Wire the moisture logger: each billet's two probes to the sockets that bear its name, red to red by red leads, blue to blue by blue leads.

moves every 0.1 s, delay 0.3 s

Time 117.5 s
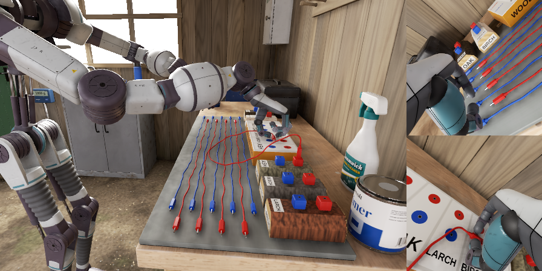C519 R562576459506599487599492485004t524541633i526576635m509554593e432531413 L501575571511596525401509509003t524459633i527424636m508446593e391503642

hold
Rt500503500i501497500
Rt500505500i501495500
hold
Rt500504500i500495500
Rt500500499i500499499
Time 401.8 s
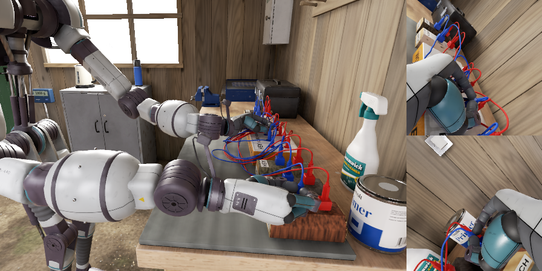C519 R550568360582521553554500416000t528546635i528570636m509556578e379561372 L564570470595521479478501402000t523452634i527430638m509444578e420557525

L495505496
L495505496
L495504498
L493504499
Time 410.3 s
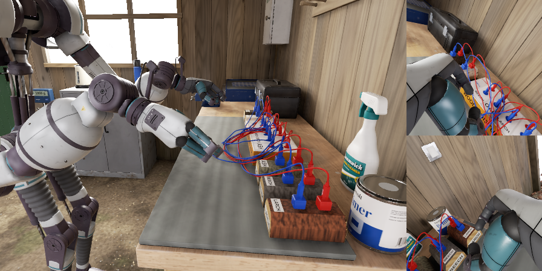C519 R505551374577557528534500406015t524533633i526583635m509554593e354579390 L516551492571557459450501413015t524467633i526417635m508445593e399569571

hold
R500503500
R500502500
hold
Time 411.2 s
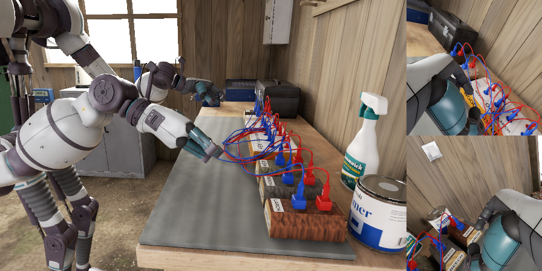C519 R505551375577557528534500406016t524533633i525584635m509554593e354579390 L516551493571557459450500413015t524467633i526417635m508445593e398569571

Rt498466510i499532506
Rt497474501i500516500
Rt497488498i500507498
hold
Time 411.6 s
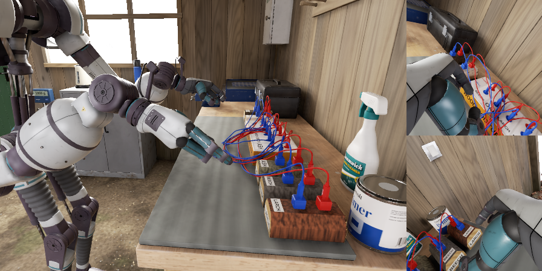C519 R505551375577557528534500406069t524499654i522622654m509554593e354579390 L516551493571557459450501414015t524467633i526417635m508445593e398569572

hold
R501499507t500502501i500498501 L501501501t500498500i500502500
R502498517500500501500t500506501i500496500 L503501501500502501500t500495500i501505500
R505496531499501503500t500510501i500493500 L505500503500504501500
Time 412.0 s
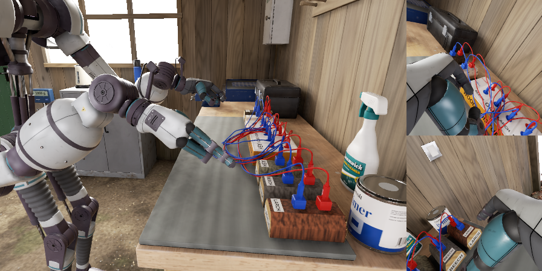C519 R505551375577558528534500406082t521487652i522624654m509554593e354579390 L516551492571557459450501414015t524467633i526417635m508445593e398569572

R508494544498501504500t500512501i500490500e521503523 L506500504501505501500i501505500
R512494552498501504500t500511501i499490500e525502527 L506501504501506502500i500503500
R514497554499501504500t500506499i499489500e526501530 L507501504501507502500
R515498554499501505500t500503498i500489500e528497519 L507500503501507502500t500499500
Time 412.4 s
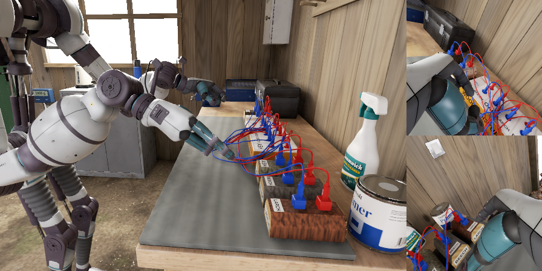C519 R508549390575561526533499406065t522499655i522615655m509554593e360580397 L518551493568559455445501417008t525462633i527422635m508445593e399568574

R516500553498501505500t500505499i500490500e529493509 L506501503501507502500t500500499i501503499m500500499
R517502552498501505500t500508500i500490500e531489503 L506501503502507502500t500501500i500501500
R518503553499501506500t500510500i500490500e534486502 L507500503501507502500t500499500i500499500
R519505553499501506500t500511500i501489500e537483500 L507500504501506502500
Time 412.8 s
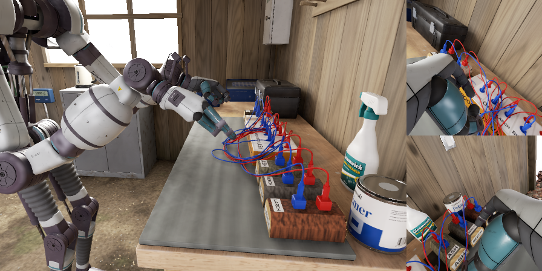C519 R513549410572566524532500405054t522504653i521603655m509554593e371579406 L521552494562561451437500422006t525461633i526424635m508445593e401565580

R519508552499501507500t500511500i501489500e538481500 L508501505501506502500i500499500m500500501
R519510547498501507500t500511500i502489500e537480501 L510501505501505501500
R517509540498500506500t500510500i501494500e534479499 L511499505
R511511527499500504500t500510500i501494500e522486500 L509502504500501500500
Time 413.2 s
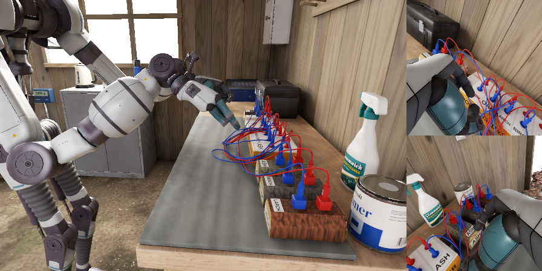C519 R521551433566572520529500404036t522516653i522590655m509554593e387572406 L524552496555564446430500428006t525460633i527423635m508445592e403561585

R506509514500500502500t500510500i500497500 L506500502
R502505506t500502500i500498500 L502499501
Rt500507499i501491498m500500499
Rt500501500i500499500m499500500
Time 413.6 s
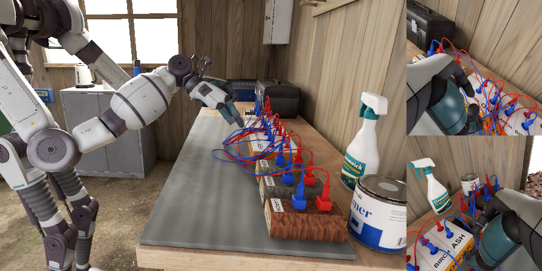C519 R526556446562576518528499404018t522529653i523582655m509554593e397566408 L528553497554564445429500430006t525460633i527423635m508445593e404559586

Rt500505500i500501500
Rt500504499i500499499
Rt501513497i502489497m500500497
Rt499501500i499502500m501500500
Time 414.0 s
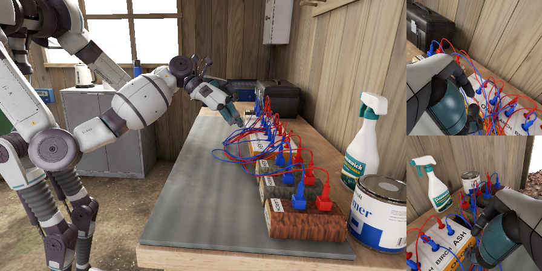C519 R526556446562576518529500404014t522533653i524580655m508554593e397567408 L528552498554564445429500430006t525460633i527423635m508445593e404559586

R500499499m500500501 L500500500
Rt499495502
hold
hold
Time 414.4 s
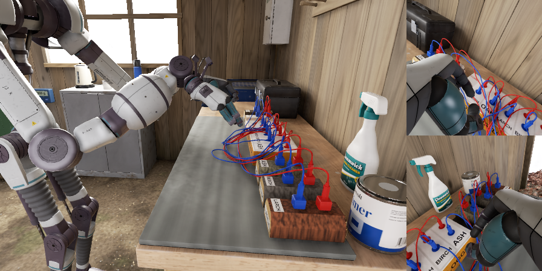C519 R526556446562576518529500404009t521537653i523578654m509554592e397567408 L528552498554564445429500430006t525460633i527423635m508445593e404559586

hold
R500503502t500502500i500498501
R501507504t500505499i500498500m500500499
R503513507t500502500i500500501e502497496
R504518509i500499500e505494490
R506521510e504496495
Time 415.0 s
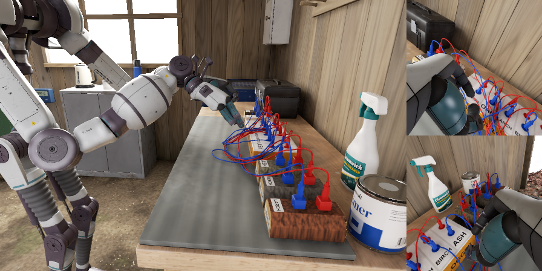C519 R526557447562576518529500404010t521537653i523580655m508554593e396567408 L528552498554564445429500430006t525460633i527423635m508445593e404559586

R507523511t500499500m500500501
R508521510
R508521509
R508518507
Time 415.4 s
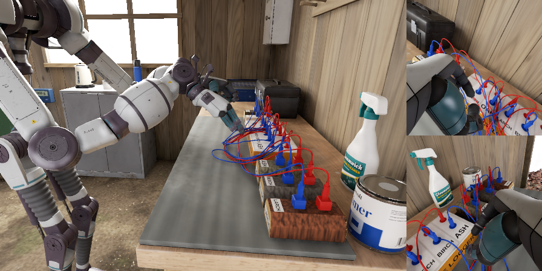C519 R529565451562577518529500404009t521537653i523580655m508554592e398566407 L528553497554564445429500430006t525460633i527423635m508445593e404559586

R508514504
R506509502
R504505501
R502502501
